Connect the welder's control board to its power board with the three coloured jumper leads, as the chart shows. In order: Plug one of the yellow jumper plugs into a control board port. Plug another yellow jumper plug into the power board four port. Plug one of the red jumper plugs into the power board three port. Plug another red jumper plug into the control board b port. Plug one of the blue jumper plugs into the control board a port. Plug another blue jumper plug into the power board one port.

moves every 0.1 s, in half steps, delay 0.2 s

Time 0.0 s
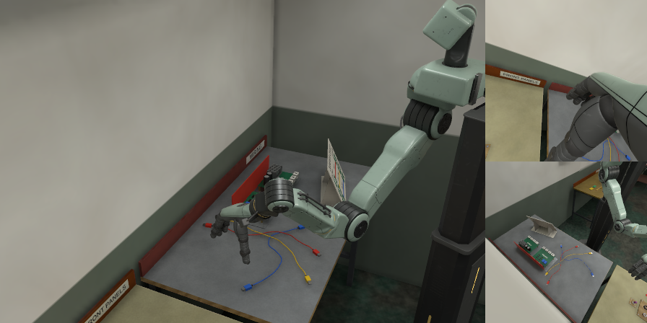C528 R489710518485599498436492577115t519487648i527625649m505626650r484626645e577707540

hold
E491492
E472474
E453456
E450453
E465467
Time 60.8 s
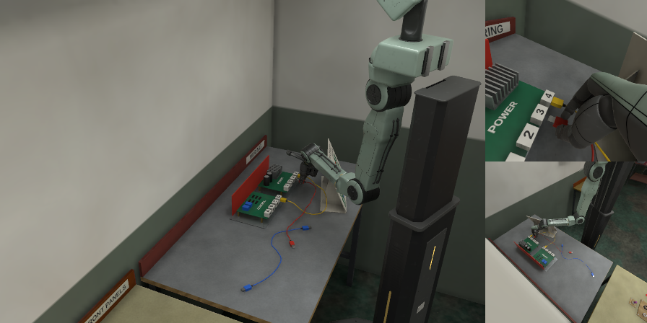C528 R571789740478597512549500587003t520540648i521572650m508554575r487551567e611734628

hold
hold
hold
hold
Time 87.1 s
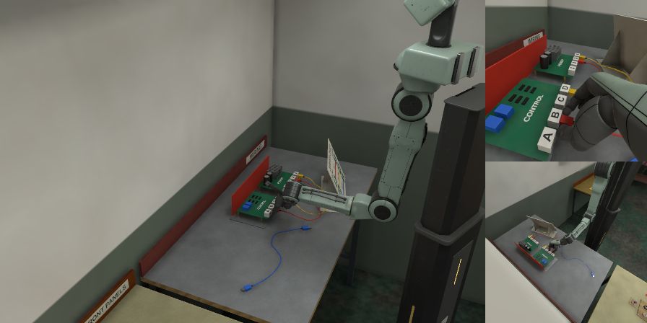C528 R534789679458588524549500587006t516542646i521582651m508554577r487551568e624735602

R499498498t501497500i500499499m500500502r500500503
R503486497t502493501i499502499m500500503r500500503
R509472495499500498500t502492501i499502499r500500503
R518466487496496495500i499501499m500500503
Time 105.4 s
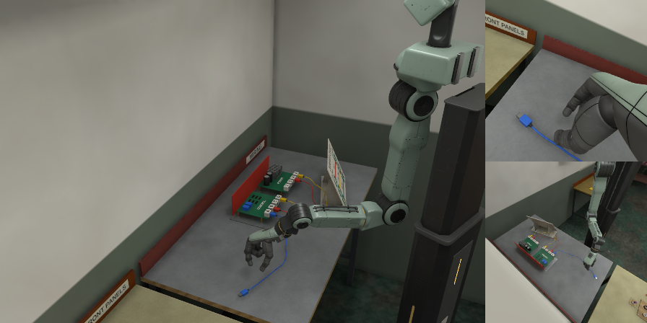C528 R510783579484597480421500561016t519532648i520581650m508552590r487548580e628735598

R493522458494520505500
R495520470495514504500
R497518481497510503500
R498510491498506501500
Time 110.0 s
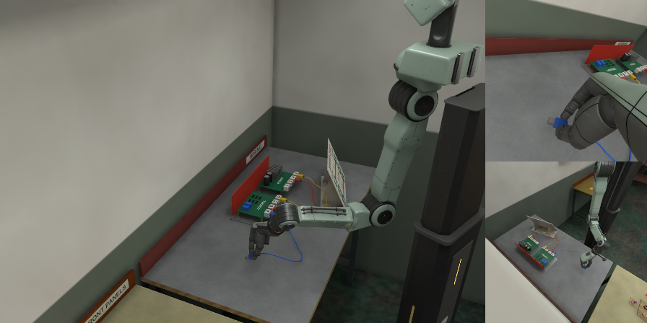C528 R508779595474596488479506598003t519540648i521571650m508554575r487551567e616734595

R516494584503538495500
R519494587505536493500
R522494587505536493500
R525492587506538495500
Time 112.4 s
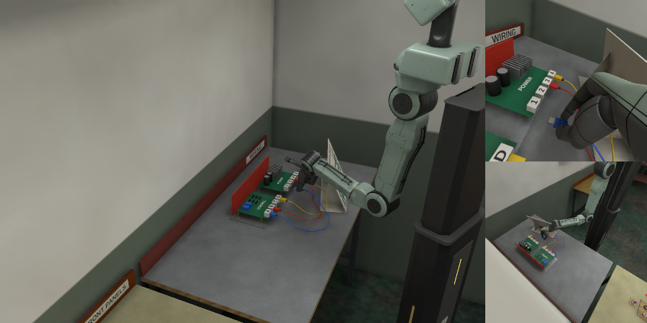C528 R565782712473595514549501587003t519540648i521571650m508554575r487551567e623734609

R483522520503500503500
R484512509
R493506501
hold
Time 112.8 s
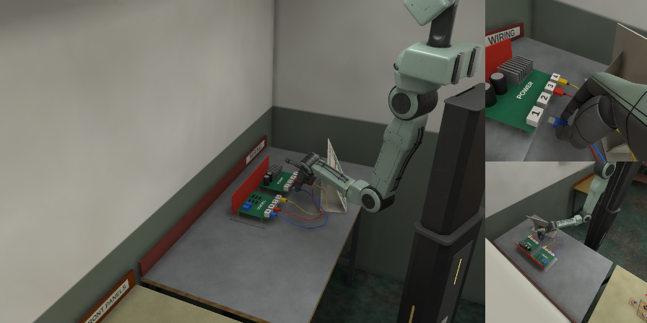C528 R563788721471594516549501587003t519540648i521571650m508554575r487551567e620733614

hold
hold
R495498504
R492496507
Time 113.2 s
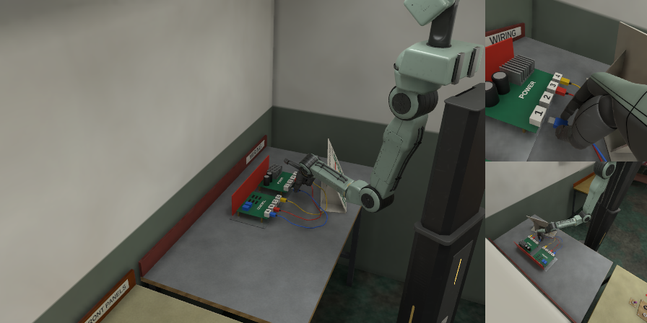C528 R562788721470594516549500587003t519540648i521571650m508554575r487551567e620733615

R491496505
R491498505
R491500505
R493500504
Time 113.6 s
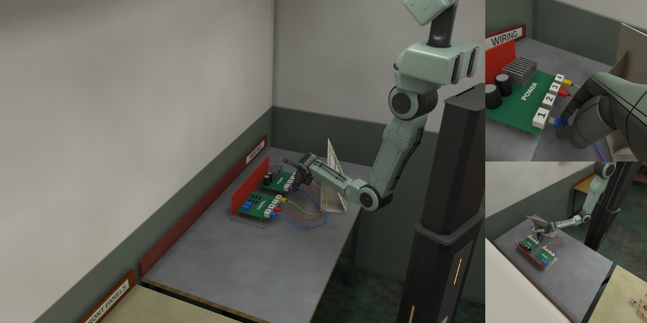C528 R561788722470594516549500587003t519540648i521571650m508554575r487551567e619733616

R494502502
R493500504
R494500502
hold
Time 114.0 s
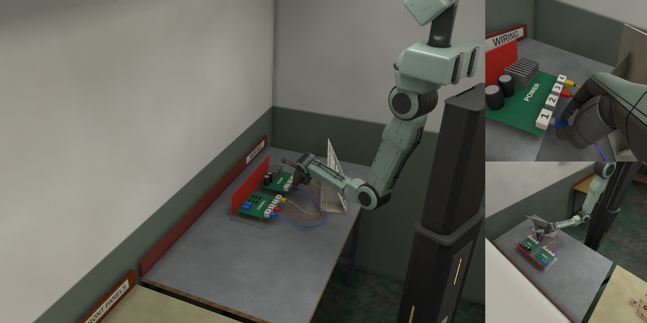C528 R560788723470594516549500587003t519540648i521571650m508554575r487551567e618732617

Rt503508498
hold
R496500501t504510497i502488496m500500501
R492502499t504516495i503483494
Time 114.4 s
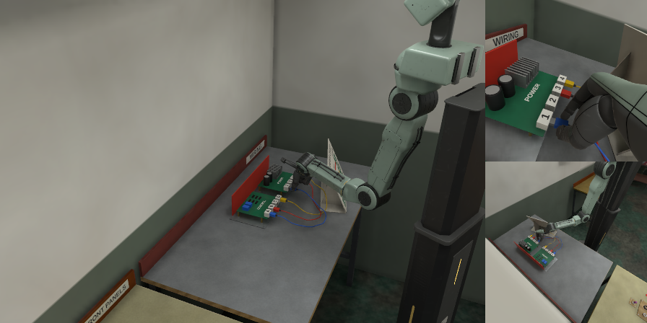C528 R559788723470594516549500587003t518540648i521571650m508554575r487551567e618732617

R489504499t504517495
R487502500i503482493
R486502502
R483502502
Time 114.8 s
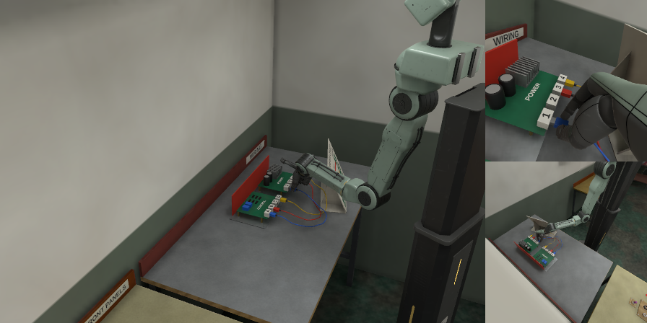C528 R559788723471594516550500587002t519541648i521571650m508554576r487551567e617732617

R484502500
hold
hold
R489502502t504519494i504477491
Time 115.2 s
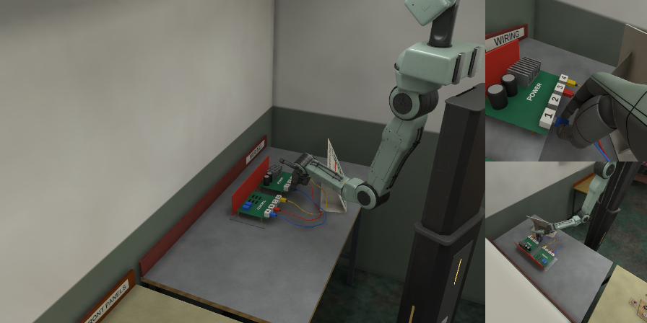C528 R558788723471594517550500587002t519542648i521572650m508554576r487551567e617732618

Rt506529488i507467485r500500501
Rt506531487i507465484
R487502503i507465483
R484502503m500500499r500500499
R479502500
R474504501
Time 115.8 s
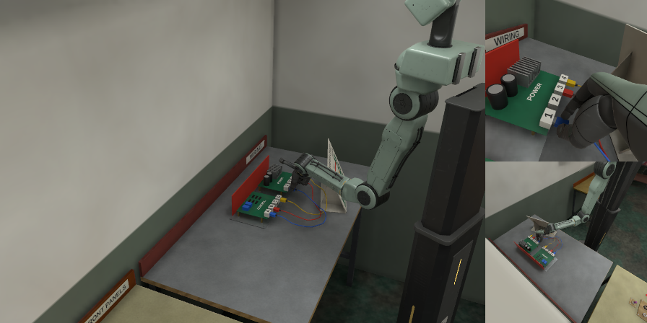C528 R558789723471594517550500587001t518543648i521572650m508554576r487551568e616732618

R472504501t506531487i507465484
R469504500
R466506500
R465508496
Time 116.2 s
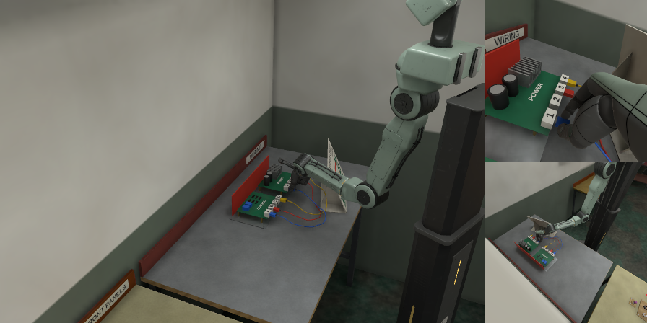C528 R557788723471594517550500586000t517544647i521573650m509554576r487551567e616732619

R464508494
R466508497500496503500
hold
R469508498
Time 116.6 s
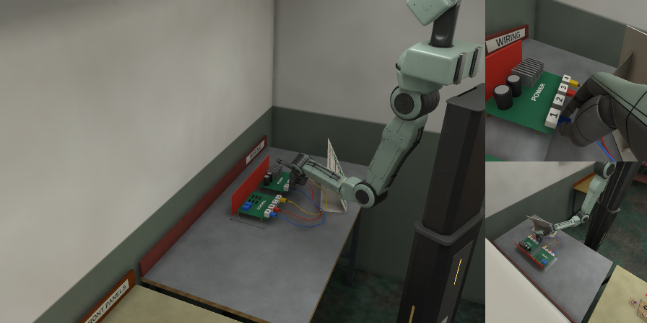C528 R555788723472594517551499586000t516548646i520577651m509554575r487551567e614731619

hold
hold
R477506501
R486506502
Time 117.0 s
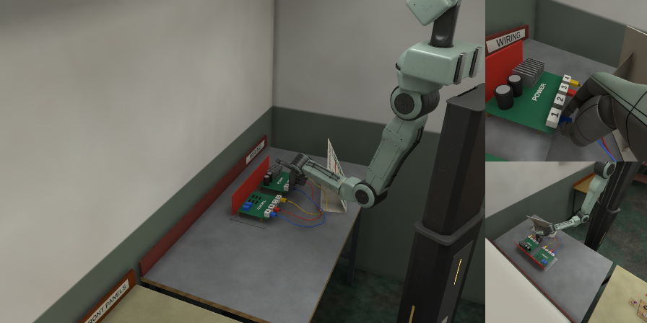C528 R555788723472594518551499586000t515549646i520578651m509554575r487551567e614731619

R493504504
R497504503t506519492i506468488
Rt502507498i502489498
R493504501t499501500i499501500
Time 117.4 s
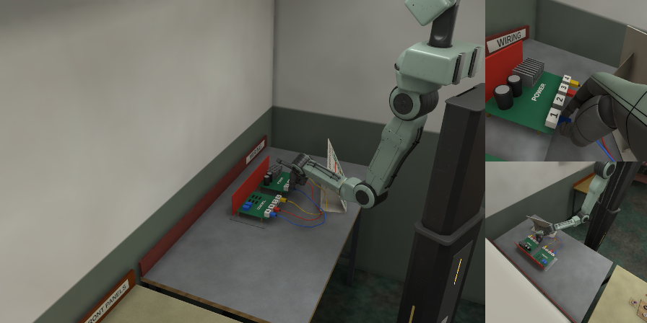C528 R555788723471594517550499586000t516547646i521576651m509554575r487551567e615732619

R490504503t497501499i497502500
Rt499501499i498501499
Rt501500499i499501499
Rt501498500i499502500
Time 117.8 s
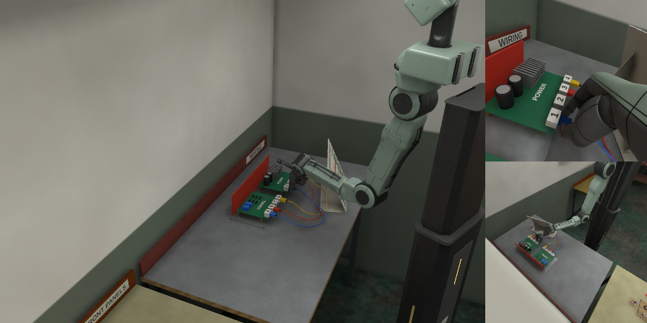C528 R555789723470594517549500587001t515546647i521579652m509554575r487551567e615732619

Rt502492501i499503500m500499503r500499504
Rt504490502i500501499m500499505r500497507
R499500498i500497499m500499509r500497508
Rm499501506r500499507
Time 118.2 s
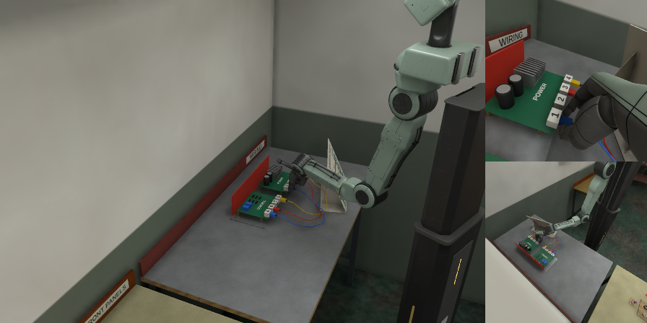C528 R555789723470594517549500587007t516541647i520582651m509553577r487550569e615732619

Rm499500504r500500505
Ri500498500m500500503r500500504
R500500500m500500503
Ri501497499m500500503
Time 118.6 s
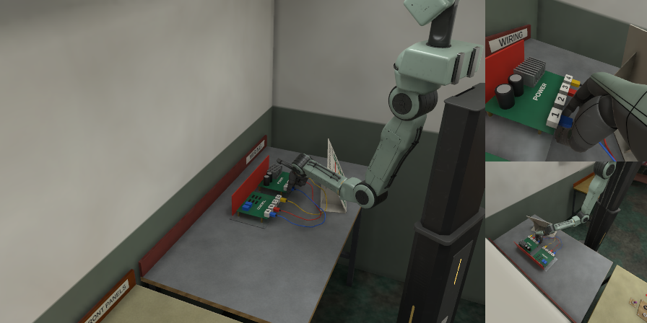C528 R555789723470594517549500587011t519535648i520579651m508553584r487548578e615732619

R500498500m500500503
R500484500
R502468499i500497499m500500502
R505448496
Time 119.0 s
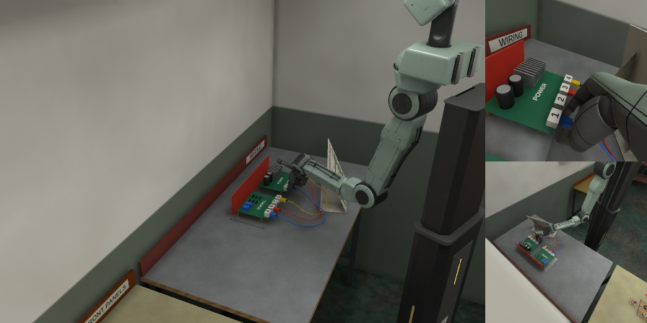C528 R555788723470594517549500587011t519535648i521578650m508552588r487548580e615732619

R509434495i499500500
R518426493
R525424489i500501501
R526432488
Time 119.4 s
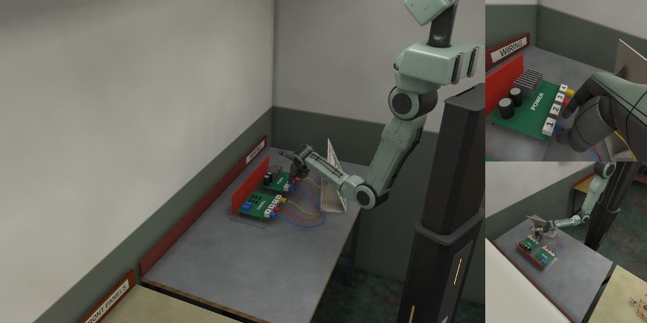C528 R556776722470594517549500587010t519535648i521576650m508552590r487548580e616732618

R525444489
R521458490
R516472491
R509486495
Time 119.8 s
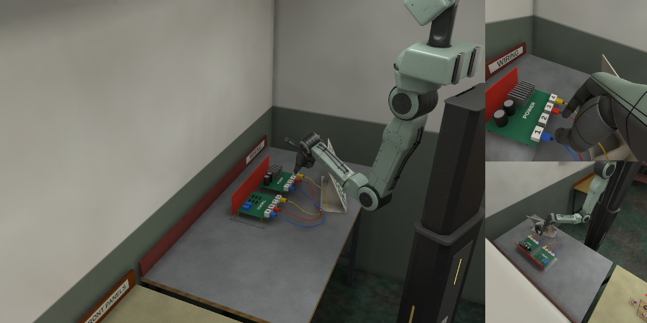C528 R562762720470594517549500587010t519535648i521577650m508552590r487548580e618733616

R503496500
hold
hold
hold
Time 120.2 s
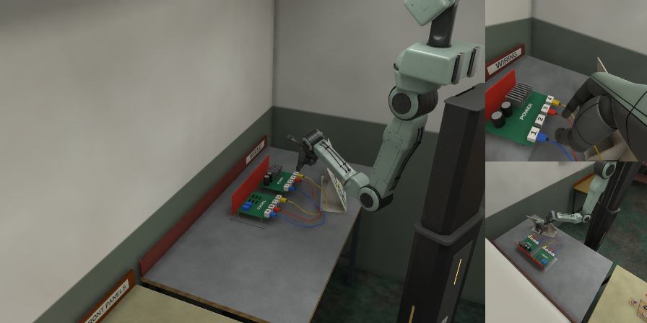C528 R564759719470594517549500587010t519535648i521577650m508552590r487548580e619733615

hold
hold
hold
hold
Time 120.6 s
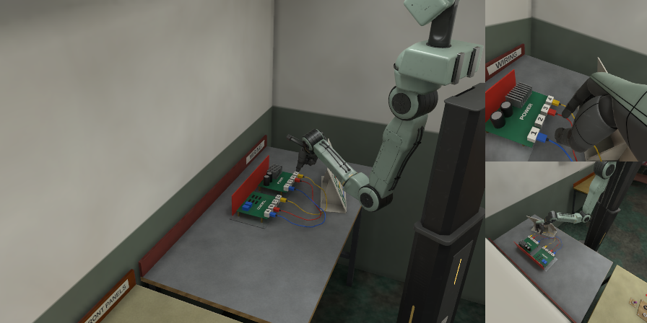C528 R564759719470594517549500587010t519535648i521577650m508552590r487548580e619733616

hold
hold
hold
hold
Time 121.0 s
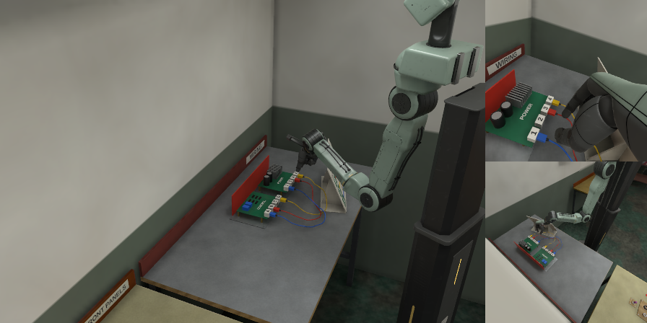C528 R564759719470594517549500587010t519535648i521577650m508552590r487548580e619733616

done
